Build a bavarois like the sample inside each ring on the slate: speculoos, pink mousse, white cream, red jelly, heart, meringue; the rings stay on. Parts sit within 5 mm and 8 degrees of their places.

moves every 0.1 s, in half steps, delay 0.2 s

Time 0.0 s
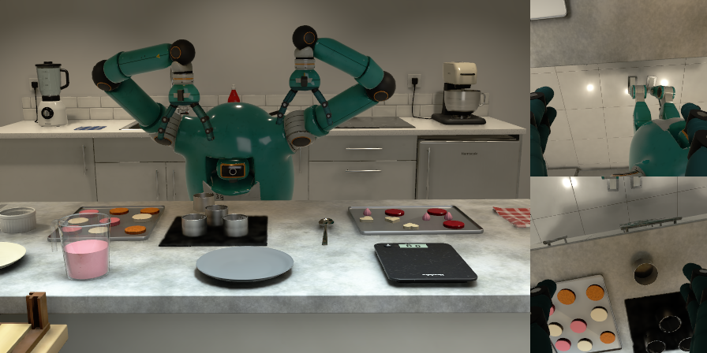C512 R439565689499600500599501486126t500425646i512574647m488574647e377523726 L527556698500600501401500513126t500575645i512426647m488426647e586534725

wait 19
B504501502
B515502506
B530504511
B543505516
B553507519
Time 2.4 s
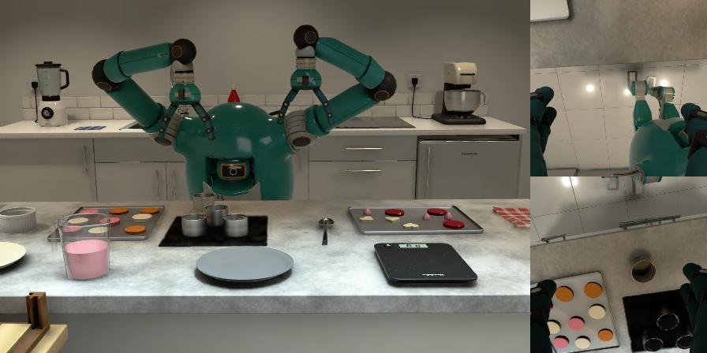C512 R441565686499600500599501488126t500425646i512574647m488574647e377523723 L528555696500600500401500512126t500575645i512426647m488426647e586534724

B557508521
B557508522
B553508520
B544506517
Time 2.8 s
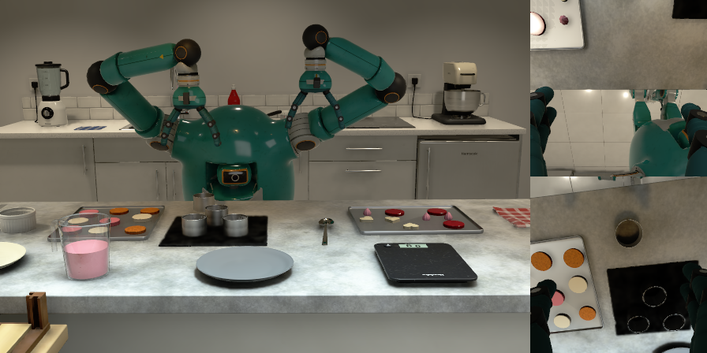C512 R447565660499600500600501493126t500425646i512574647m488574647e381523696 L534556675500600501400500506126t500575645i512426647m488426647e590534708

B532504512
B518502507
hold
hold
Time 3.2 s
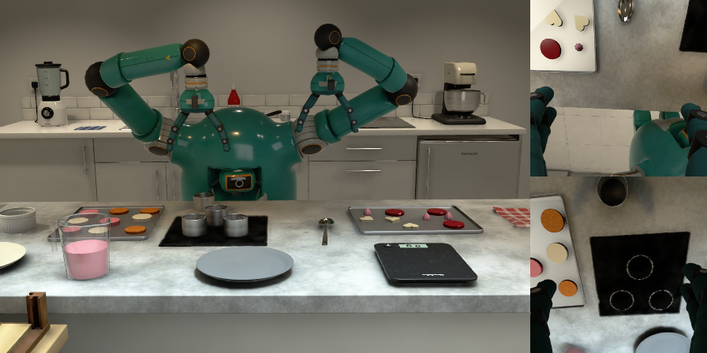C512 R454566640499600501600501498126t500425646i512574647m488574647e387523671 L539556659500600501400500501126t500575645i512426647m488426647e595534695

hold
hold
hold
hold
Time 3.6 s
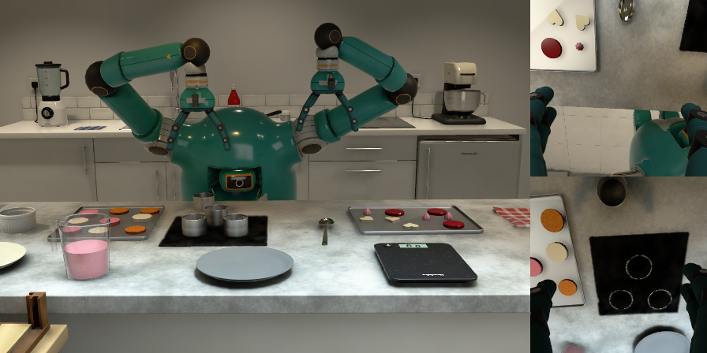C512 R454565642499600500600501498126t500425646i512574647m488574647e387523670 L539556661500600500400500501126t500575645i512426647m488426647e595534694

hold
R483506507t500503500i500497500m500497500 L516506491t500497500i500504500m500504500e506500513
R464512511499500498500t500512500i500489500m500489500 L537512479t500488500i500512500m500512500e514508520
R441520517499502498500i500488500m500488500 L558518467498500501500t500488500i500512500m500512500e520518522
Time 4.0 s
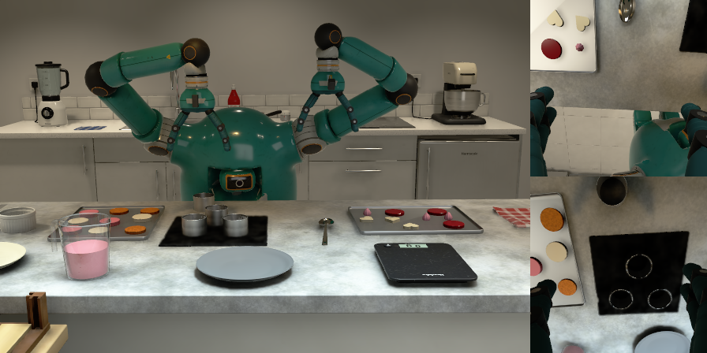C512 R453565641499600500600501498126t500425646i512574647m488574647e387523670 L540556660500600501400500501126t500575645i512426647m488426647e595534694

R421526523t500510499i500489499m500489499 L577524456t500490500i500511500m500511500e523522526
R409530527500504500500t500507499i500490499m500490499 L587530449t500493500i500511500m500511500e520524522
R403534529501506502500t500506500i500489500m500489500 L592532446499502498500t500494500i500511500m500511500e517524515
R403534529501506502500t500506500i500488500m500488500 L593530445t500494500i500511500m500511500
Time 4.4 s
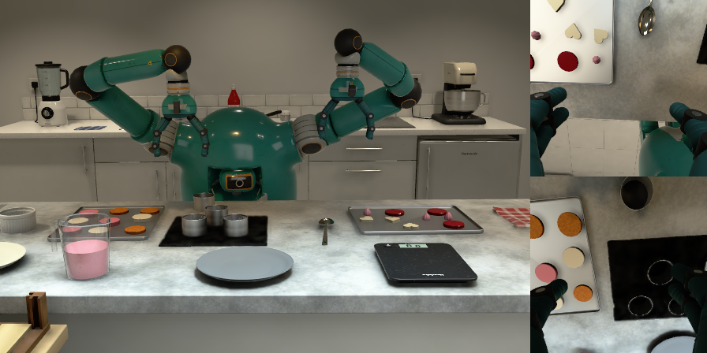C512 R439570645500600499600500497104t500438646i512559647m488559647e375526675 L554561652499600500400499501105t500562646i512440647m488440647e599537699

R403536529t500506500i500487498m500487498 L594530446t500494499i500511498m500511498
R405540527500504500500t500507500i500488494m500488494 L594532446t500493499i500511494m500511494
R406544526500506500500t500508500i500488488m500488488 L594532446t500492500i500512489m500512489
R415550525501506502500t500509499i500495493m500495493 L592532446t500491499i500506493m500506493
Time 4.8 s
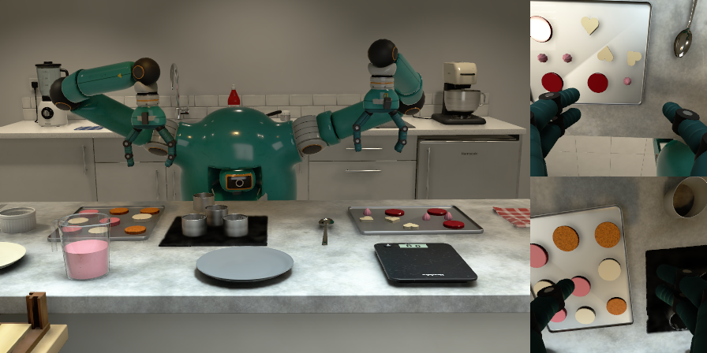C512 R415579653500600499600500493078t500447645i512542644m488542644e353537691 L577568639499600501400499502079t500553645i512457645m488457645e603543701

R426554523501504502500t500509495i500497494m500497494 L592536446t500491495i500504493m500504493
R443556516501504502500t500510492 L590542447499502498500t500491492
R461552510500506500500t500507492 L587548449t500494493e490502475
R480540507t500505493 L579558452t500495493
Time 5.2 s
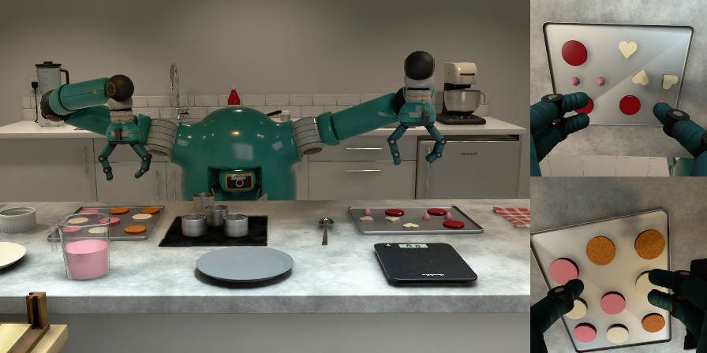C512 R401589657500600500599500490062t500457643i512536636m488536636e344544702 L594575629499600501400499502062t500543643i512464636m488464636e602544698

R492528503500502500500t500503499i500499500m500499500 L568564458t500497498i500501500m500501500
R497514500501502502500t500502502i500497499m500497499 L550566467t500498502i500503500m500503500
Rt500500499i500500499m500500499 L532562480t500500499i500500501m500500501
Rt500500497i500501500m500501500 L515546490499502498500t500499497i500499500m500499500
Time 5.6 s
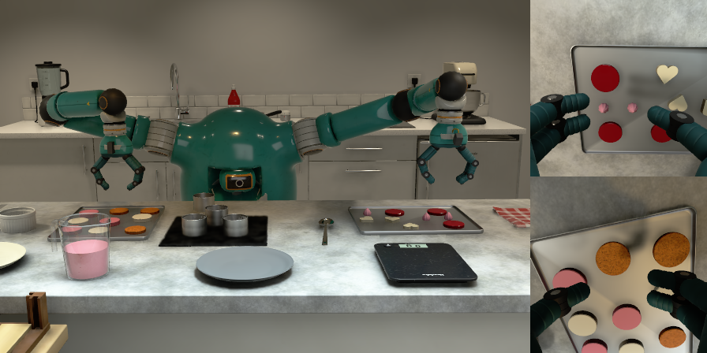C512 R396597659500600500599500487054t500464636i512535635m488535635e341548708 L610588620499600501400499503054t500537636i512465634m488465634e600546692

L505532497t500500497
L499516498t500500498
hold
L500500500
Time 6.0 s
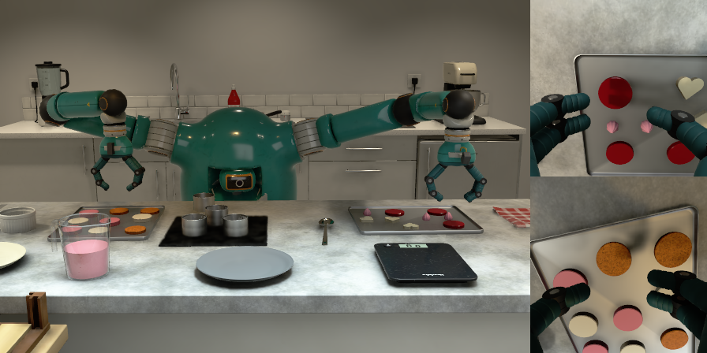C512 R396597658500600500599500486053t500464634i512535634m488535634e341548707 L614597618500600500400500503054t500536634i512465635m488465635e600549690

hold
R500502500
R498514504
R494530509
R491544511
R492550510
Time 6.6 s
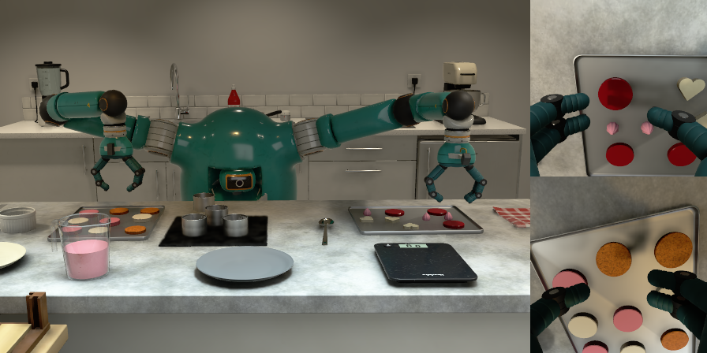C512 R396599659500600500599500486054t500464634i512535635m488535635e341548708 L614598618500600500400500503054t500536633i512465634m488465634e601549691

R496546508
R500538503
R500528500
R499520498
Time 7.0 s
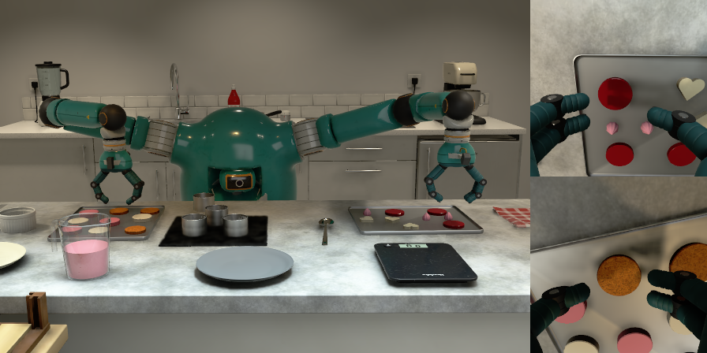C512 R395608661500600500599500487054t500464634i512535635m488535635e339550711 L614598618500600500400500503054t500536633i512465634m488465634e601549691

R500510500
hold
hold
hold
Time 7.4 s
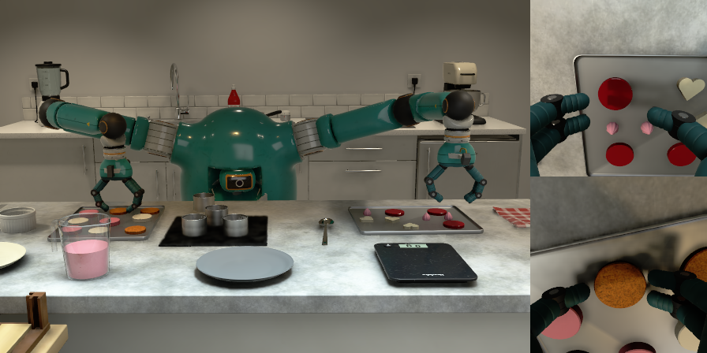C512 R395613661500600500599500486054t500464634i512535635m488535635e339551710 L614598618500600500400500503054t500536633i512465634m488465634e601549691

R499502498
R499504498
R500506500
R500506500
R500506500
